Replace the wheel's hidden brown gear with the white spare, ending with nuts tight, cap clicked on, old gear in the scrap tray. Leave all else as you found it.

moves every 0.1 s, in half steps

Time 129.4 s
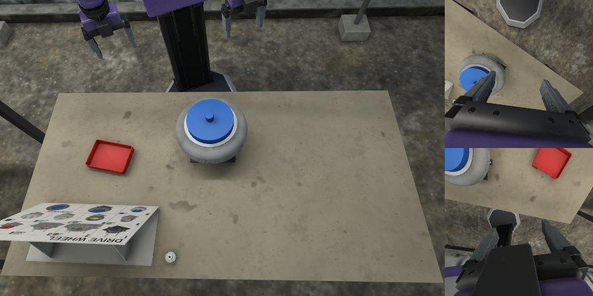C565 R417655405500600500407500463094e344615444 L512651418500600500593500537094e538579497

hold
B504500494
B515500480
B529499461
R500504492 B540498446
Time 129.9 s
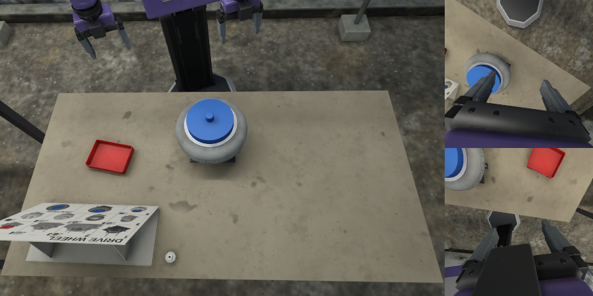C565 R413654403500600499405500467094e343615444 L509651411500600499595500532094e538579487

L498506487 B547497437
R497504494 B548497436
R496500502 B544498442
B534499455
B521499472
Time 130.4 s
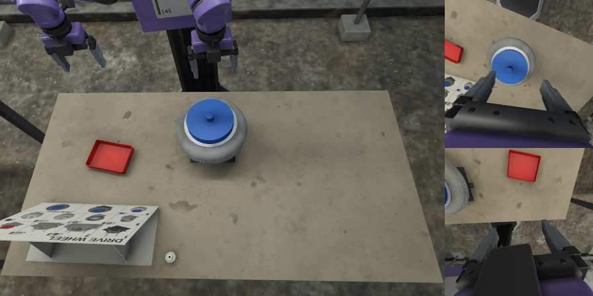C565 R395655389500600500401500489094e336615447 L490652377500600500599500511094e536579448

R503496506
R505496507 L505496507
L505496507
hold
hold
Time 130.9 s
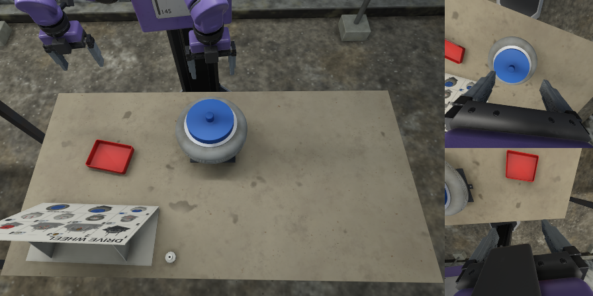C565 R395654390500600500401500489094e335615447 L490651377500600500599500510094e536579445

hold
hold
hold
R501498501500536500500e497510494 L499512499500500500460
R500500500500574500500e495518490 L495530490500500500460
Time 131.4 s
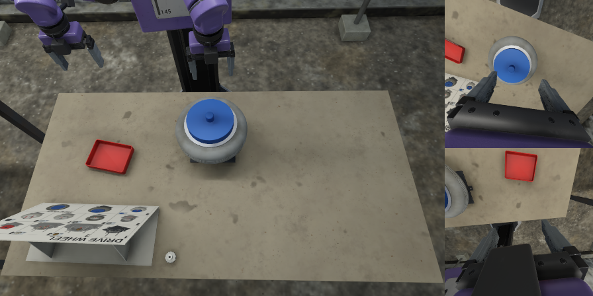C565 R395654390500600500400500498094e335615447 L490652377500600500599500510073e536579445

R499502499500604500500e494526486 L489558482500500500462
R501504499500610500460e495526485 L483580474
R508516500500586500460e495528482 L480600468
R518534500500556500467e497528479 L478610467
R533566500500534500500 L480610466
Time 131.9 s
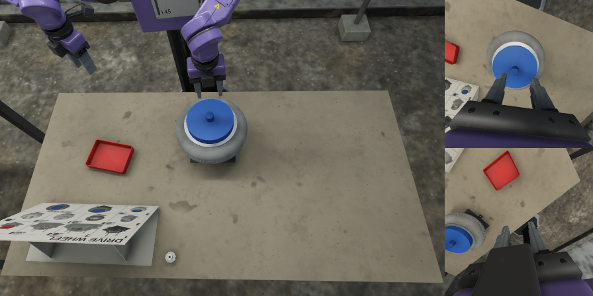C565 R396658390500600500416500555040e334620444 L486669371500600500599500511050e532584436

R547594499500528500500 L480600468
R559614500500530500500 L485578475
R565624499499532499500 L489556482
R565624502499532499500 L495532490
R561618501499530499500
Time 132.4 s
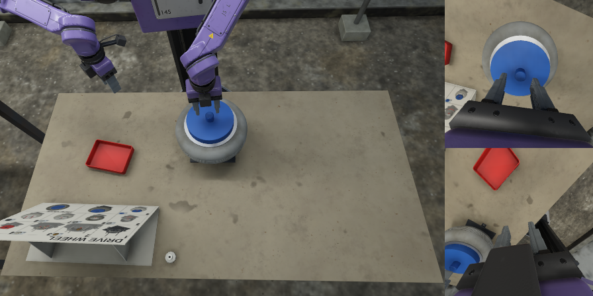C565 R408681389499600500430499572040e337620436 L484683367500600500599500510050e527590428

R550594502499524499500
R537570501499516499500
R521540500
hold
hold
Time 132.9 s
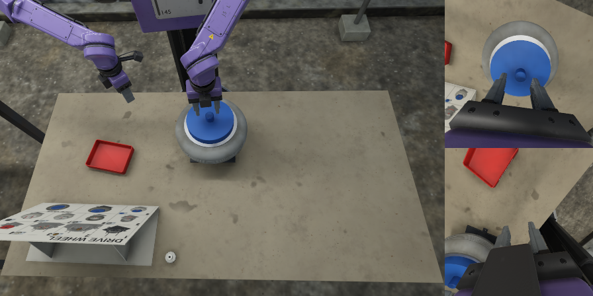C565 R414692390499600500437500578040e342618429 L484683367500600500599500510050e527590428

hold
hold
L503510500
L504522498
L507540498
L506550497
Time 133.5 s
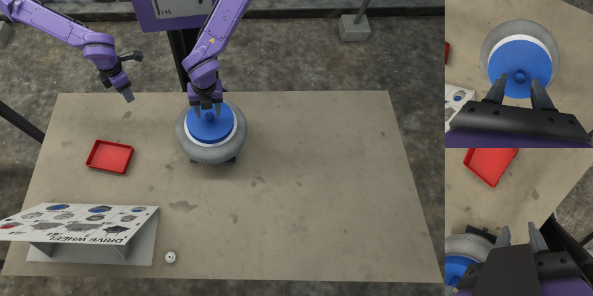C565 R414692390500600500437500578040e342618429 L484687367500600500599500510050e527591427

L504548498
L500538500
L500522500
hold
hold
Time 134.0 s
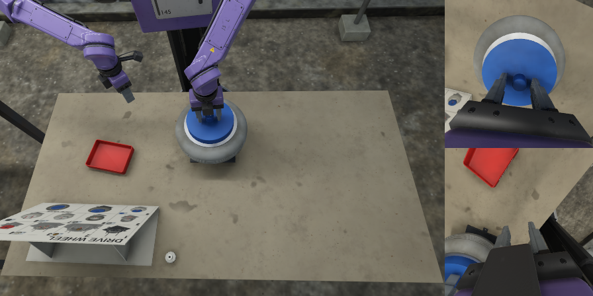C565 R413692390500600500437500578040e342618429 L485693366500600500599500510050e526594425

L500500500500500500460
L500500500500500500460
L500500500500500500460
L499500501500500500490
L499498501500500500490
L499490501500500500490
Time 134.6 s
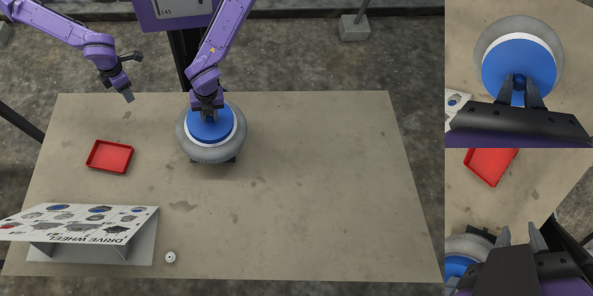C565 R414692389500600500437500578040e342618429 L485693366500600500599500510026e526594425

L499478501e512494505
L499460501
L499446501
L500450500
L501460499
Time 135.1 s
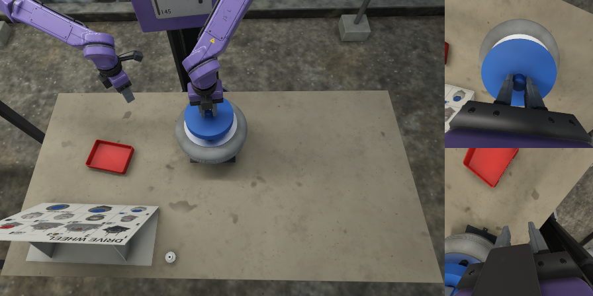C565 R414692390500600500437500578040e342618429 L485685367500600500599500510026e528591427

L501476499
hold
hold
hold
hold
R515500495 L514500494
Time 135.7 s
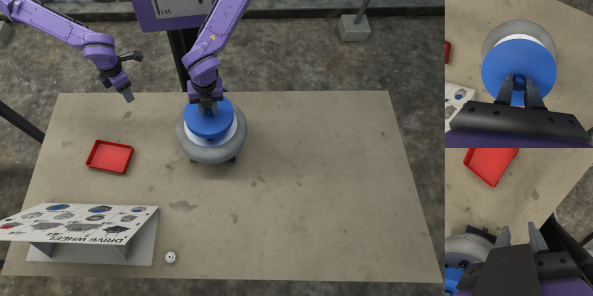C565 R414692390500600500437500578040e342618429 L485683366500600500599500510026e528590428

R533500487 L529500483
R564500474500498500500e555470445 L556502467
R592500464500496500500e578466428 L583504453
R612500456500494500500e599466417 L602506441
R625500451500494500500e613472416 L613508435
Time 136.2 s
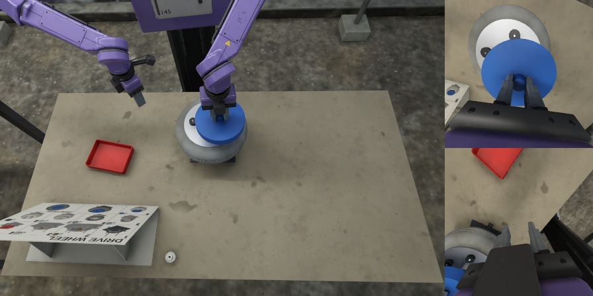C565 R426692384499600500436499577040e354612418 L496684360500600500599500510026e533593426

R631500451500494497500e621480423 L618510432
R632500449500494497500e622490430 L618514432
R633500451500494497500e623500438 L617524433
R632498449499492499500e623508447 L613536435
R626500452e618514456 L605556441
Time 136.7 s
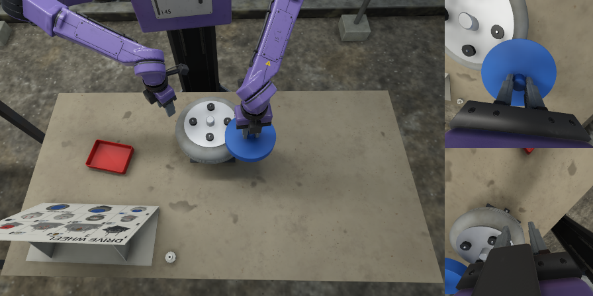C565 R449692375499600501433499574040e379610404 L517687347500600500599500510026e542603421

R617500454499494499500e609518466 L594574447
R592500464 L573598458
R567498474500496497500 L552614469
R537498485 L536626478
L523630483
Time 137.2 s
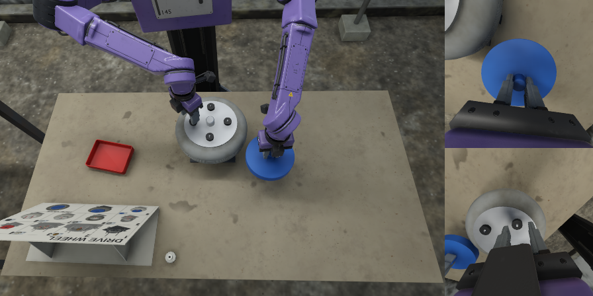C565 R470692367499600501430499572040e396613399 L534707338500600501599500510026e545618413

L515626489497500500500
R500500500499500499500 L508616494
L503592497
L500566500
L499536499
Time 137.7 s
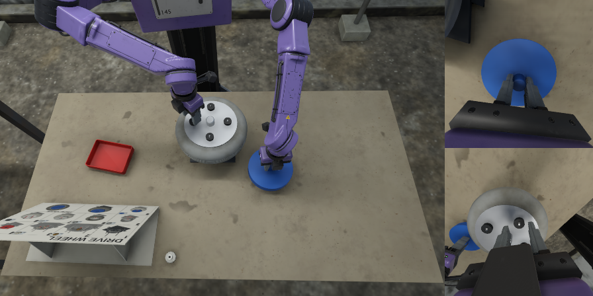C565 R470692367500600500430500572040e396613399 L537727336500600500599500510026e543633409

L497518500500500500524
hold
hold
hold
L500496500
L500480500e510492504
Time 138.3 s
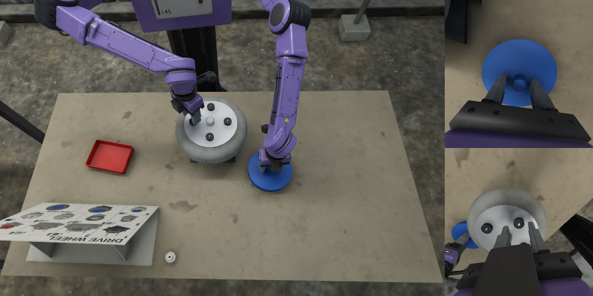C565 R470692367500600500430500572040e396613399 L536731336500600500599500510050e543634409

L500464500
L500452500
L500452500
L499464501
hold
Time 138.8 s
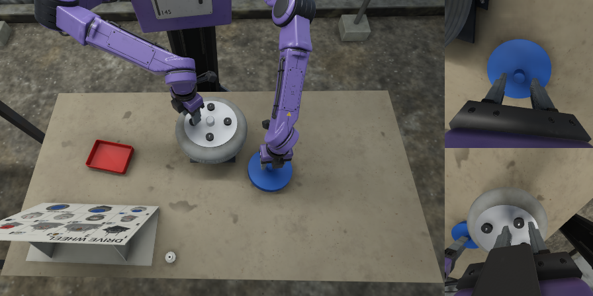C565 R470692367500600500430500572040e396613399 L536723336500600500599500510050e545629410

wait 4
L500500500
hold
hold
R501516501 L503488500500502500490
R503534506 L506472497500504500500
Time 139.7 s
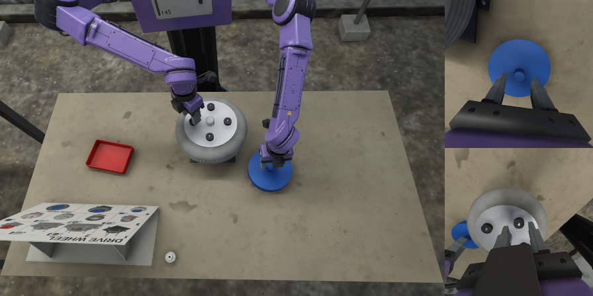C565 R470692367500600500430500572040e396613399 L536722336500600500599500510040e545629410

R503548506 L512446495500508500500
R502548504e507522490 L518426492500512500500
R500534503e502518491 L523406489500516500500
R500520503500492500460e500514494 L526394489500518500500
R500506500500454500500e493520493 L525394487500518500500
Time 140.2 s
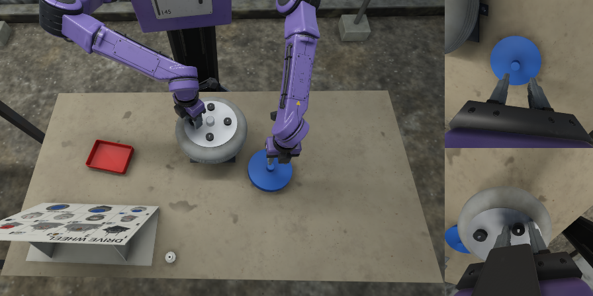C565 R471700368500600500430500571040e398617397 L540707334500600500600500502040e547623413

R500502500500408500500 L522404490500518500500
R499500501500372500500e479544487 L518426492500514500500
R500500500500356500500 L512448495500518500500
R500500500500352500500e479552487 L508470497500550500500
R503500500500352500500 L504486498500592500500
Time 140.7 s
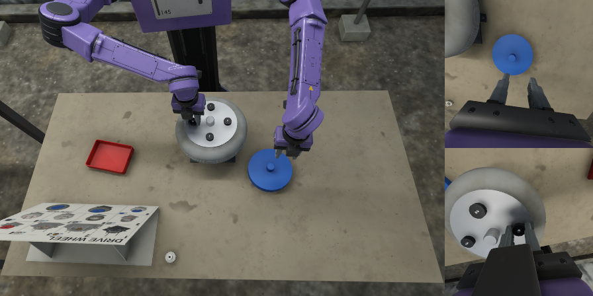C565 R470701368500600500400500500026e394624395 L543693333500600500599500487040e548618415

R503500500500350500500e485554489 L503498500500626500500
R504500498500350500500 L503500500500642500500
R506500500500350500500e487552494 L503500500500646500500
R507500501500350500500 L503500500500648500500
R507500501500350500500e494550495 L503502500499648499500e520522502
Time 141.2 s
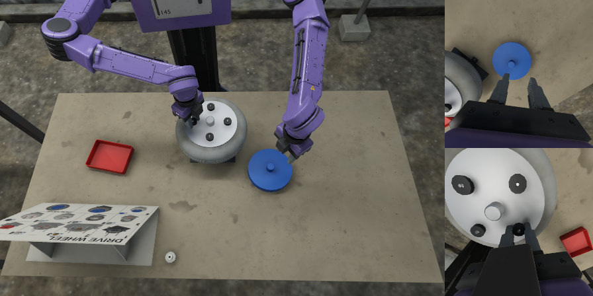C565 R470701367500600500440500420026e391634394 L543692333500600500556500417040e551622415

R509500502500350500500 L501502501499648499500
R510500504501350499500e497550497 L503502503500648500500
R509500505501350499500e497548497 L503498503500648500500
R510500507501350499500e499552499 L504500501500648500500e511516502
R509502508501350499500e500550500 L503500500499648501500e514522502
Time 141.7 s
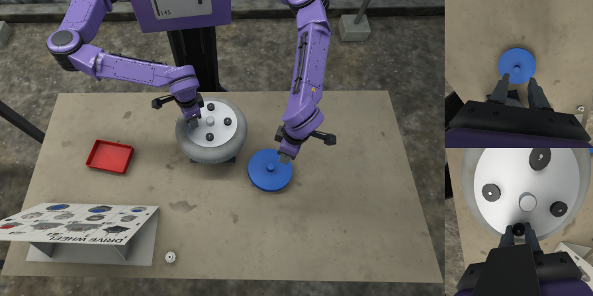C565 R470700366499600499549500413026e391643393 L543692332500600500449500414040e555626415

R509502508501350499500e504548501 L501500501499648501500
R509502511503350500500e503544503 L501498501499648501500
R509502511503350500500e504546504 L503498503499648499500
R508502512503348500500e507544504 L502498504499640499500
R505502512503348500500e506544505 L502498504499602499500
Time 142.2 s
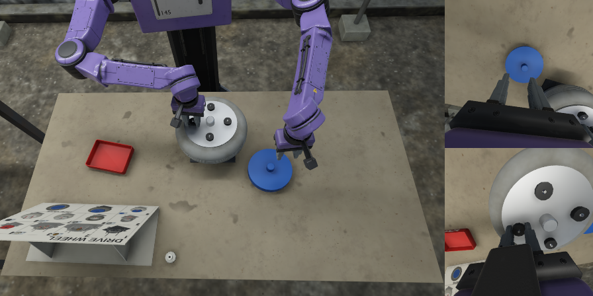C565 R470700366500600499600500498026e391652394 L544693332500600500400500500040e557630415

R505502512503350500500e507546507 L502498504500558500500
R502502513504350501500e509546508
R502502513503364503500e512542508
R501502511501440501500e506516503
R499502510503530500514e499494499
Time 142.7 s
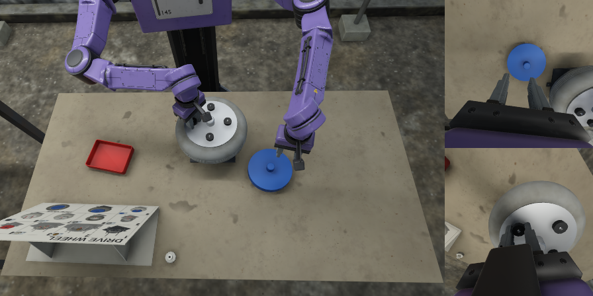C565 R471700366500600499561501579026e393660395 L544693332500600500403500525040e557631415

R499502510503600500500e494472495
R499502510503634500500e493462493
R500498503500644500500e493458493
R500500500500646500500
R501500499500646500500e493458496
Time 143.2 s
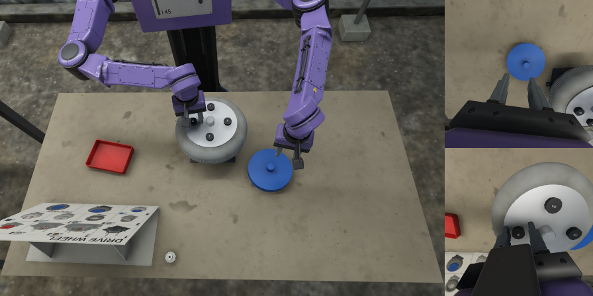C565 R471701368500600500598500519040e391653394 L544692333500600500403500525040e557631415

R499498499500646500500
R500498500500646500500e500460497
R500498500500644500500
R500500500501644499500e499464499
R500500500501644499500
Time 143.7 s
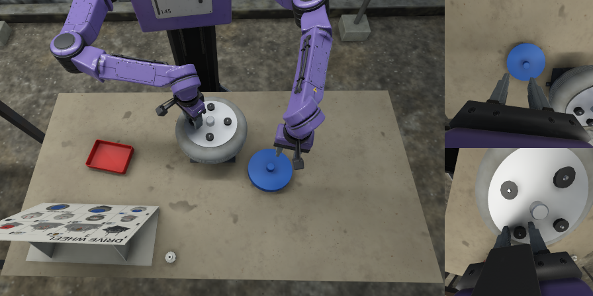C565 R471701368500600500561500420040e391644393 L544692333500600500403500525040e557631415

R500500500500646500500e499462501
R500498500500646500500
R499498501500646500500e503458503
R500498500500644500500
R500500500500644500500e507460504
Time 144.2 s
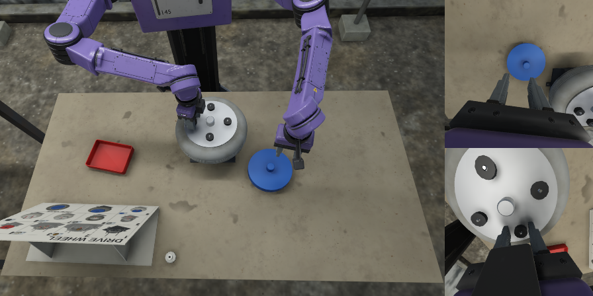C565 R471701368500600500464500407040e392635393 L544692333500600500403500525040e557631415

R500500500500644500500
R500500500501646499500e507456507
R500498500501646499500e509456508
R500498500500646500500
R500500500500644500500e515454511
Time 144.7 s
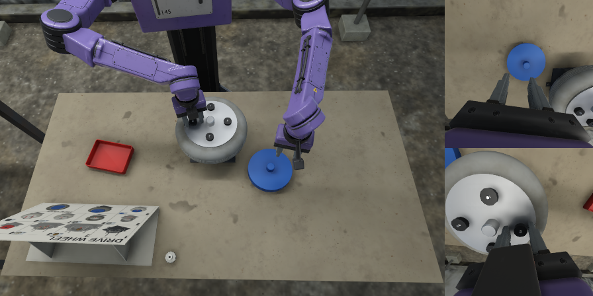C565 R471701367500600500402500481040e394626395 L544692333500600500403500525040e557631415

R499500501500644500500e516454512
R499500501500630500460
R499498501500554500500e504486504
R500498500500466500500
R500498500500394500500e482538490
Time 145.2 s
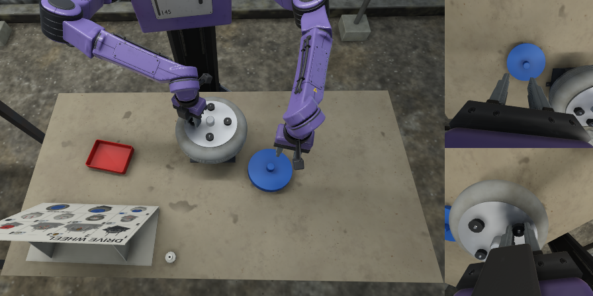C565 R471701368500600500409500542024e396621396 L544692333500600500403500525040e557631415

R500498500500362500500
R501498499500352500500e481552488
R503498500500350500500
R504498498500350500500e487552491
R506498500500350500500
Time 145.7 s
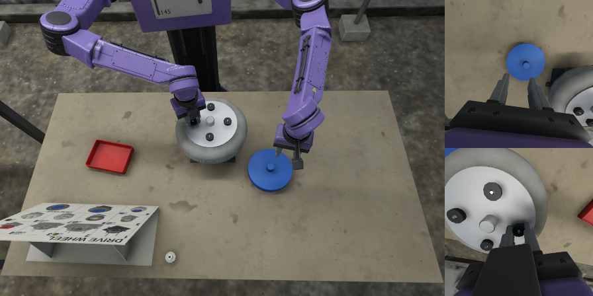C565 R470701368500600500415499448024e392630394 L543692333500600500403500525040e557631415

R506498500500348500500e493554493
R507498501500348500500
R509498502500348500500e496552496
R510498504501348499500e497548497
R510498504501348499500e500546497
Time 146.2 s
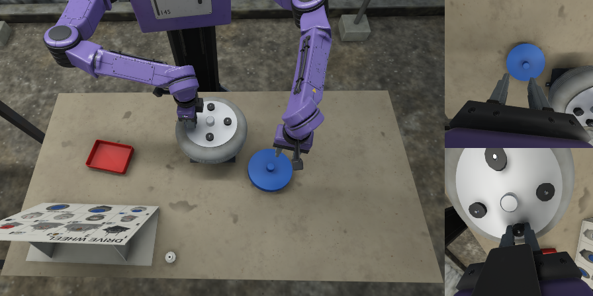C565 R469701367499600499491499400024e391639393 L543692332500600500403500525040e557631415

R510498507501348499500e500548500
R509498508501350499500e503546500
R509498508501350499500e501546501
R509500511503348500500e506548503
R509500511503348500500e504546504
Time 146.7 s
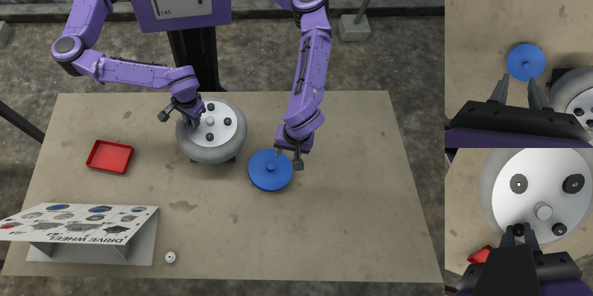C565 R470701366500600499587500451024e390648393 L544693332500600500403500525040e557631415

R508500512501348501500e507542504
R506500511503348500500e509544505
R505500512501348501500e507544507
R503500511503348500500e509548508
R502500513501348501500e509544508
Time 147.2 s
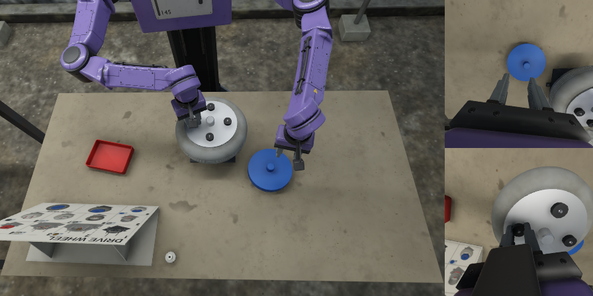C565 R471701366500600499586501551024e392657394 L544693332500600500403500525040e557631415

R501500511501356501500e512540508
R501500511501394501500e509526505
R499500510e504516504
R498500509501476501500
hold
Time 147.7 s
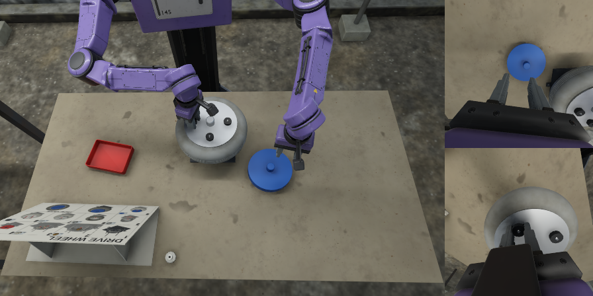C565 R471701367500600499537501593024e393662396 L544693332500600500403500525040e557631415

R498500509
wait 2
L497496503
L497494506
hold
L497494506
